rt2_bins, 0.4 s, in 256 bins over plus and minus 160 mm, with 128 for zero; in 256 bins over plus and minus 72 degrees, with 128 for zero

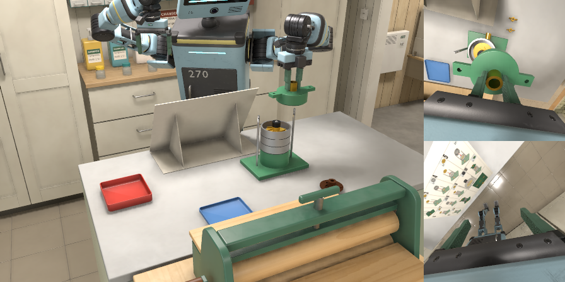R 403 -160 396, 0 0 -100, 0 -100 0, 110. L 536 382 321, 0 -1 -100, -54 84 -1, 32. Base. Camera 1927 348 794, -88 -16 -45, -18 98 -2

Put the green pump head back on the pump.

0 128 128 128 128 128 128 0 142 96 89 128 128 128 255 128 128 128
